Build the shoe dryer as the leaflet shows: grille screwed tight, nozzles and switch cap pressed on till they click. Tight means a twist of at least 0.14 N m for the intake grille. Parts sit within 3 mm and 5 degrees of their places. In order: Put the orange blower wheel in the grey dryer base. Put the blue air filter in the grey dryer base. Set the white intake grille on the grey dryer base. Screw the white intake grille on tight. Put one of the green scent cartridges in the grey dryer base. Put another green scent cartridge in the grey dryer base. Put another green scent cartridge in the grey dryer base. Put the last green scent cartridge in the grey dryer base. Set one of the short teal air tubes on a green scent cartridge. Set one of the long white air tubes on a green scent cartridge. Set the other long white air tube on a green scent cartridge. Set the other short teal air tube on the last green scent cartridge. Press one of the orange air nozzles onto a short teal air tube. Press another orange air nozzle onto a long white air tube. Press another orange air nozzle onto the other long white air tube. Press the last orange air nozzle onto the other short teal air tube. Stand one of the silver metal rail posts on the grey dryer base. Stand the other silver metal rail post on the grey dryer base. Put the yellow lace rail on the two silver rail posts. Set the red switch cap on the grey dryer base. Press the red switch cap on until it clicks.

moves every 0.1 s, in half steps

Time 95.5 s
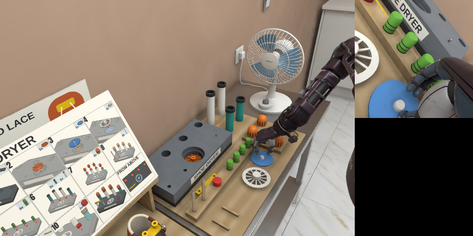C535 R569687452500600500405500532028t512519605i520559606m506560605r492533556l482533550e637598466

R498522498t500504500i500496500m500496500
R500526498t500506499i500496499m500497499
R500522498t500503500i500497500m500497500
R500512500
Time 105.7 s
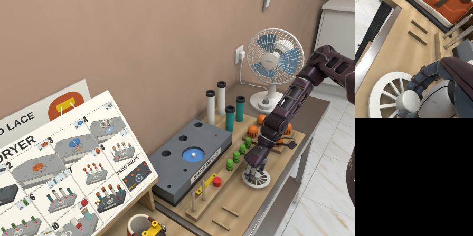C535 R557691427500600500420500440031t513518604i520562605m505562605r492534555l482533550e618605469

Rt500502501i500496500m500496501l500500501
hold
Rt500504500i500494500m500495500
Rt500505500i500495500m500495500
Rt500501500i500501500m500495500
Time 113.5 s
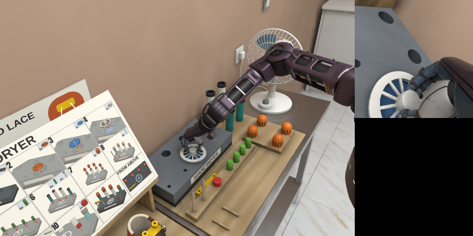C535 R502675447502600498409503541022t512521604i520556605m506557605r492536547l482535543e578596461

R502498498502598498500
R502498498502602498500e444514466
R502500498502602498500e431500454
R501500496501600496500e425482442
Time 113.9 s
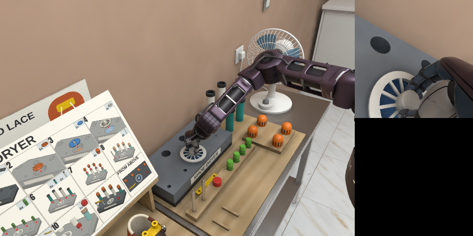C535 R502676447501600497452503588022t513521605i520556605m506556605r492536547l482535543e567599454

R501498496502570498500e443484454
R501498496502528498500
hold
hold
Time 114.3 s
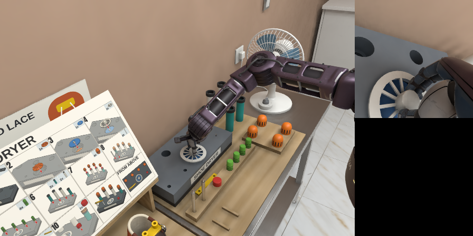C535 R502675447502600498482503598023t513521605i520556605m506556605r492536547l482535543e560597448

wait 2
Rt502514496i499493498m499493497
R502496498t500502500i500499500m500499500
R502494498t500498500i500502500m500502500
R500494498t500496500i500504500m501504500
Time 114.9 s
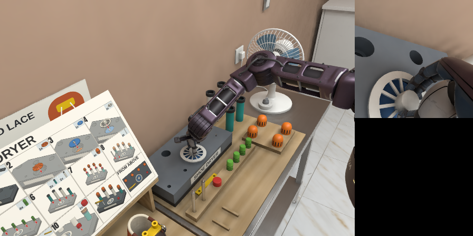C535 R502675447502600498482503598027t513519605i520558605m506558605r492536547l482535543e560597448

R500494498t500493500i500508500m500507500r500499501l500499501
R502494498500494502500t500492500m500508500r500499504
R502496498500458502500t500495500m499505500r500499503l500498504
R502500498498420502500t500499500r500499506
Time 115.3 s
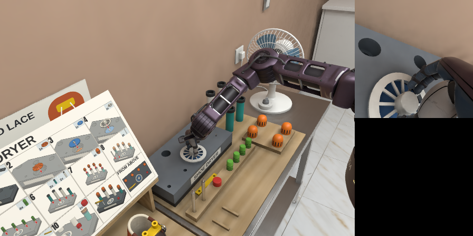C535 R502674447502600498461503592041t513512605i520565605m506566605r492535550l482533545e562596450

R502500498498402502500
R502498498498398502500l501499502
R502498498498398502500r500500502l501499502
R502498498499400504500
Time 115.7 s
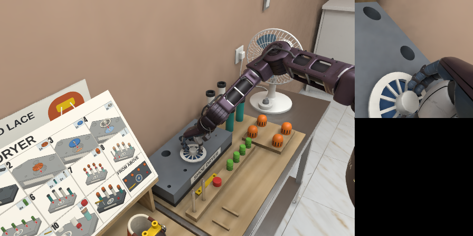C535 R502675447502600498409503541040t513513605i520565605m505566605r492534555l482532548e575594459

R502498498499420504500l500500501
R500498498498440502500e522506513
R500498498498450500500l500501501
R502498500498454502500
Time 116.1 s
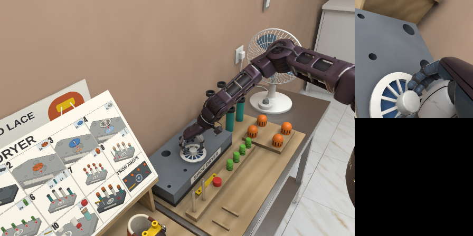C535 R502675447502600497400502497040t513513605i520565605m505566605r492534555l482532549e579594461

R498496500501454504500
R498498498500454502500l500500501
R502500498500452500500e524560509
R504498499500452502500
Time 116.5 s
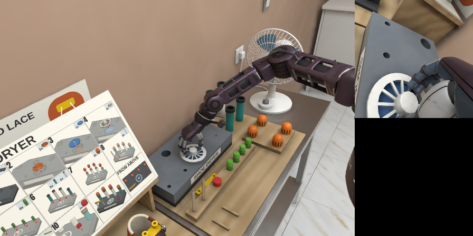C535 R502675447502600498407501463040t513513605i520565605m505566605r492534555l482533550e580599462

R504498499498444502500
R501498496498424502500
R499500496498408502500
R499500496500402502500
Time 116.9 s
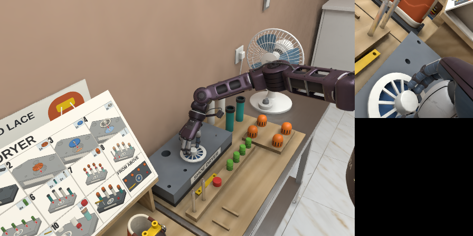C535 R502674448501600498443499418040t513513605i520565605m505566605r492534555l482533550e576609458

R499500496500412502500t500502500i500498500m500497500
R501502496500446502500t500507499i500497500m500497499l500500499
R503506495t500505500i500495500m500495500l501500500
R504504499t500509498m500496499r500500499l500500499
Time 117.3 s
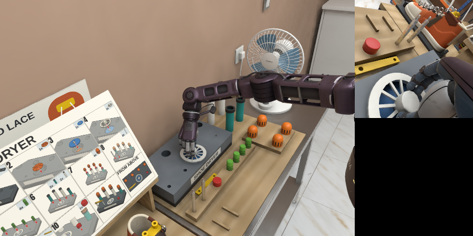C535 R502675447501600497472497404031t513518604i520562605m505562605r492534555l482533550e564613449

Rt501515496i499492498m500492498r500500497l500500498
Rt502520494i499490498m500490497l501500498
Rt500496501i500498500m500502501r500500501l500500501
Rt500504500i500498500m500499500r500500502l500500501
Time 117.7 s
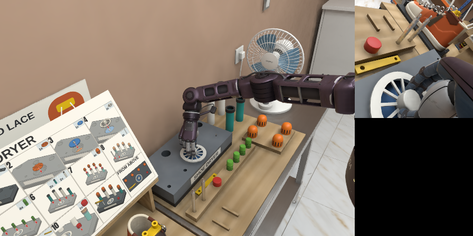C535 R502676447501600498472498404026t513520604i520558605m505559605r492534554l482533549e564613448

Rt501513497i499495499m500495499r500501499l500501499
Rt501515496r500500497
R500498498500508500500t500512497i499496499m500497499
R500498498502542500500t500513497i499495499m500496499r500500498l500500498e545484542
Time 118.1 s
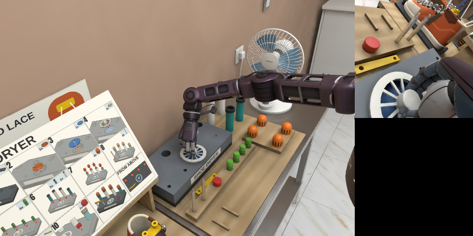C535 R502676448501600498466499406024t513522604i520558605m506558604r492534552l482534547e564613449

R500498498502576498500t501516495i499493498m499494498r500500498
R502498498500594498500t501518494i499492498m499493498r500500498l500500498
R500498498502598500500t502519494i499491498r500500498e563460543
R499498496500582500500r500500498l500501498
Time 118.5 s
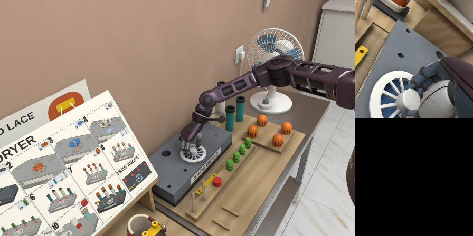C535 R502676448502600499415501447023t513522604i520558605m505558604r492534549l482534545e579606461

R499498496498560500500r500501498
R499498496500550500500t502521493i499489497m500490497l500501498
R500498498500548500500
R499498496500548498500
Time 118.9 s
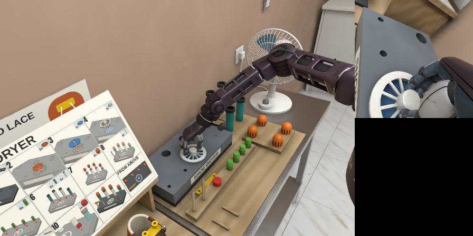C535 R502676447501600498402501482022t512522604i521557605m505557605r492535548l482535543e580597462

R499498496500548498500r499501499
R499498496500548498500
R500498498502550500500
R500498498502560498500e515550504
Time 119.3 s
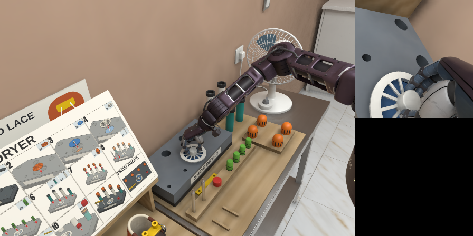C535 R502676447502600498402502518022t511522604i521556605m505557605r491536547l482535543e580596462

R500498498502580498500t505522493r500501500
R500498500502598498500
R500498498502604498500e449510471
R500498498502604498500e431494459
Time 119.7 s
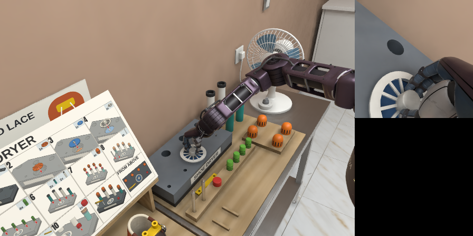C535 R502676447501600497437503577022t512522604i521556605m505557605r491536547l482535543e575604459

R500500498501602496500e415474446
R502498498503586495500e428468448
R502496498504546497500
R502498498500514498500
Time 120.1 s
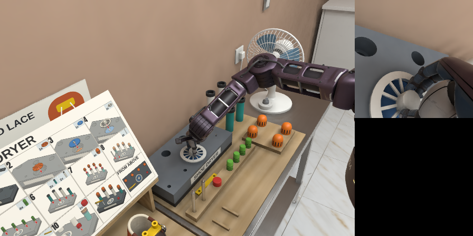C535 R502676447501600498479502598022t512522604i521556605m505557605r491536547l482535543e562599450

R502498500
hold
R502496498t502513497i498495499m500495499
Rt500501500i500499500m500499500e498490498
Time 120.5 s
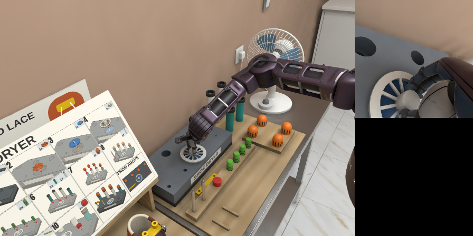C535 R502676447501600497480503598023t512521604i520557605m505557605r491536547l482535543e562599449

R502494498t500498500i500502500m500502500
Rt500497500i501504500m500504500e495486497
R502494498t500492500i500508500m500509500r500500501l500500501
Rm500507500r500498503l500499503
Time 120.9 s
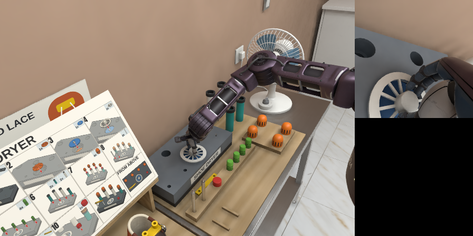C535 R502675447501600497480503598035t512516605i521563605m505564605r491536548l481535543e561597449

R502498498500482500500i499504500m500504500r500498506
R502498498500442502500t501499500r500499504l501499504
R502498500500408502500r500500503l500500503
R502498498498398502500r500500502
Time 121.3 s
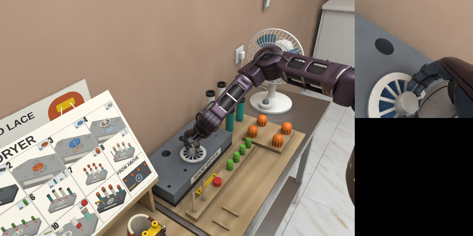C535 R502675447502600498438503578040t513513605i520565605m505566605r491535553l482534548e567596454

R502498498498396502500
R502498498498396502500r500500502l500500501e562502535
R502498498499408504500
R502498498497432505500
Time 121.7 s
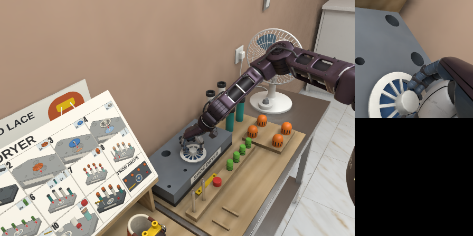C535 R502675447502600498402502519040t513513605i520565605m505566605r491534555l481534549e578595461

R500498498498450502500r500499501l501500501
R500498498498458500500
R500498498500458502500e495490497
R500498500500458502500l500499500
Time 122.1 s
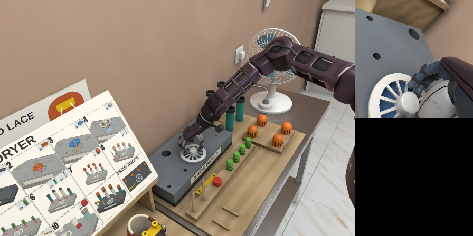C535 R502675447502600498401501486040t513513605i520565605m505566605r492533556l482534550e577591461

R502498500500454502500
R502498498498452502500l500499500
R502498498500450502500
R502498498500442500500
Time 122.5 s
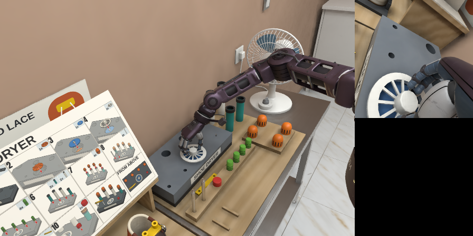C535 R502674448502600498412501452040t513513605i520565605m505566605r492533556l482533550e581601462

R502498498500422500500
R501500496498406502500
R499500496499406504500e421530447
R499500496498414502500t500505500i500495500m500495500
